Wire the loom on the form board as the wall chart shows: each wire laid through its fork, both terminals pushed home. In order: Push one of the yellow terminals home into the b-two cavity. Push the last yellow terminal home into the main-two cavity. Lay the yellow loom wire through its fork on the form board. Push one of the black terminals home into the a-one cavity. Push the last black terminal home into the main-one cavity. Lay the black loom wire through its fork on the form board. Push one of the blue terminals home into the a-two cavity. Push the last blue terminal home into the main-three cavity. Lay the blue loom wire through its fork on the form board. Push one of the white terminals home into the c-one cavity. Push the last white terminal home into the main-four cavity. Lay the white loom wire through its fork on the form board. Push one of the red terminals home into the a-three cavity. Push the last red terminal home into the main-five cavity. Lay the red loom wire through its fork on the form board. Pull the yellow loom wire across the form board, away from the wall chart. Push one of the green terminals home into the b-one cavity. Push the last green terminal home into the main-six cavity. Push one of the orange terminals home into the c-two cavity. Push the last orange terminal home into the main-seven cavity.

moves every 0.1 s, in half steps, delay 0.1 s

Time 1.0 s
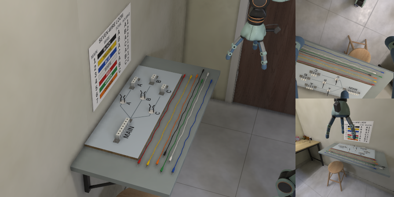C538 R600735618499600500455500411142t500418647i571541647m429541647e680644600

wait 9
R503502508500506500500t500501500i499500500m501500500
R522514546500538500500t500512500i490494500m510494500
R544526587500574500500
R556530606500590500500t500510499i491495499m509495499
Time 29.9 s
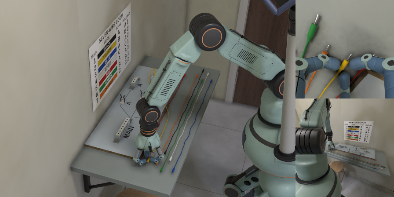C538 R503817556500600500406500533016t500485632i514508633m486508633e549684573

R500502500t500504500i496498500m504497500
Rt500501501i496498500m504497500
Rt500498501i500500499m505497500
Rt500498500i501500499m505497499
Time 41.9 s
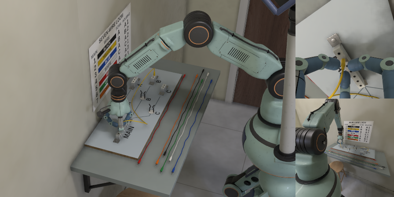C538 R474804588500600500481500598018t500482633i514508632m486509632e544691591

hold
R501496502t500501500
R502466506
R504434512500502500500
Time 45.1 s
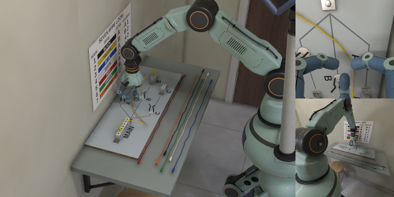C538 R485805637500600500438500578022t500481632i516510632m483510632e550688614

R500552500
R500536500
R500518500
R500506500
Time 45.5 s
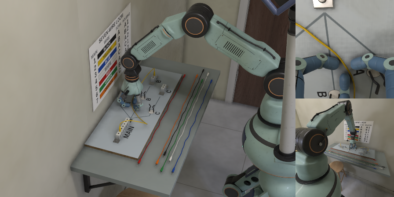C538 R485815637500600500437500578022t500481632i516510632m483510632e546695615

hold
Rm501500501
Rt500504501i496498501m504498501
hold
Rt500504500i496498500m504498500
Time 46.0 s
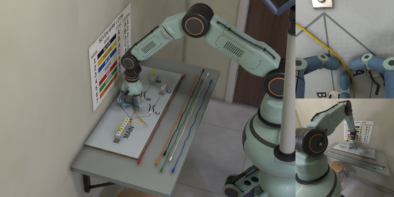C538 R484815637500600500437500578018t500483633i515509632m485508633e546695616

Rt500504500i496497500m504498500
Rt500504500i496497500m504498500
Rt500504500i496498500m504498500
Rt500504500i496498500m504498500
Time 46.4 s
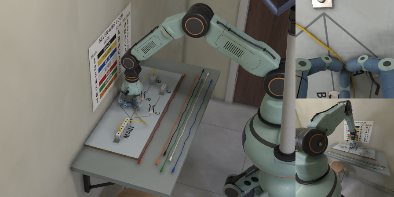C538 R484815637500600500437500578007t500488632i510506632m490506632e546695616

Rt500504501i496498501m504498501
Rt500504501m504498501
Rt500505500i496497500m504498500
Rt500506499i495497499m505497499
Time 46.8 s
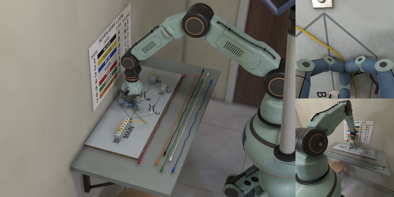C538 R484814637500600500437500578000t500492633i507504633m493504633e546695615

Rt500501499m505497499
Rt500503498i496497497m504497497
Rt500506496i493496495m507496495
R503502501
R504478502
R503448505
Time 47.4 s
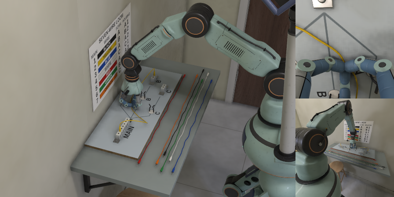C538 R485814637500600500437500578000t500493634i507504634m494504634e546695615

R502430506
R503432505500502500500
R504442502500510500500
R503456498499518498500
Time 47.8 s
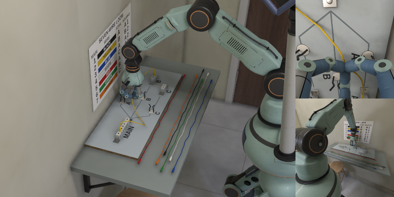C538 R485801638499600500437499578000t500493634i506504634m494504634e551687614

R503476493499532498500
R502490489500544500500
R503498486502550499500
R501500484502552499500
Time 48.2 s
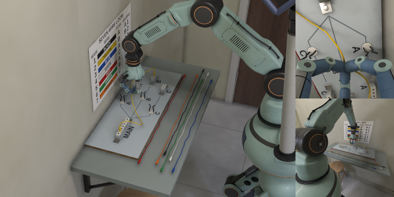C538 R486795636500600500457500590000t500493634i506504634m494504634e553683613

R501502484500552500500
R501500484500550500500
R503500486500550500500
R504500485500550500500
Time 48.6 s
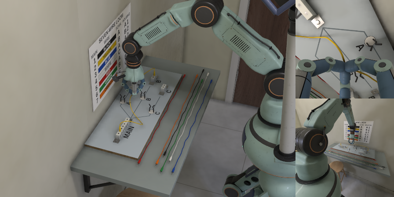C538 R486795633500600500496500600000t500493634i507504634m494504634e553682611

R503508483500544500500
R503516483500534500500
R502530482500520500500
R502538482500508500500
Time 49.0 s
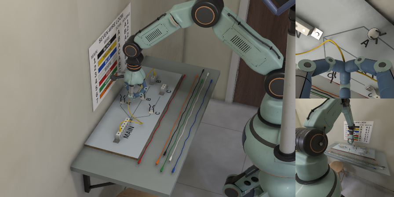C538 R487797630500600500529500596000t500493634i507504634m494504634e553682610

R502526489
hold
hold
R501516502
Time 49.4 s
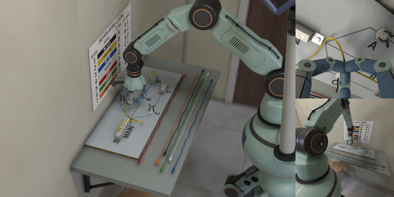C538 R487802627500600500532500595000t500493634i507504634m494504634e551684609

R501532502
R501538502
R502536503
R502534506
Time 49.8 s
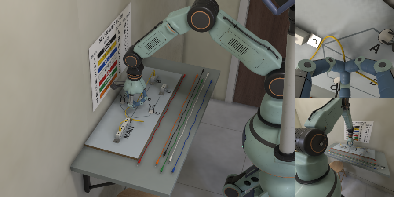C538 R488807627500600500532500595000t500493634i507504634m494504634e550687610

R503530508501502502500
R507518517
R509508528500500500500
R510502532
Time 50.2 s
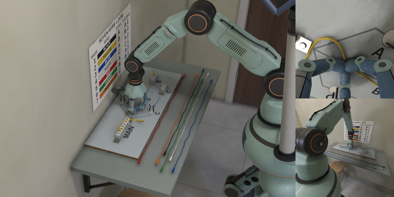C538 R488813630500600500533500594000t500493634i507504634m494504634e548690612

R513500533
R513500533
R511500534
R512500535
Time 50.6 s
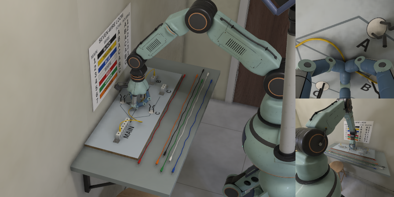C538 R491814637500600500532500595000t500493634i507504634m494504634e549690616

R512500531
R506500520
R502500506
hold
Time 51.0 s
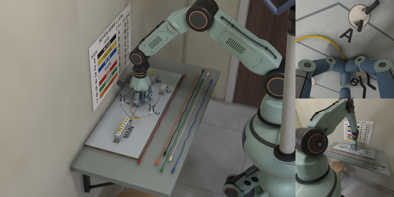C538 R493814643500600500533500595000t500493634i507504634m494504634e550691619

hold
hold
Rt500501497i497498496m502498496
Rt500493499i505502498m495502498
Rt500488501i509505499m490505499
